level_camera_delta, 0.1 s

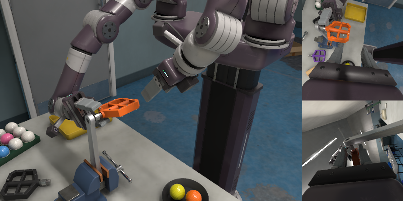R -125 361 546, 66 -31 -68, 38 92 -6, 37. L 18 300 561, -45 77 46, 72 0 70, 55. Base. Camera 614, 1 51 86, 100 -1 0

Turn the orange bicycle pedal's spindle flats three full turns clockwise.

R501500501503500499500 L500500501500500500500 B500500500
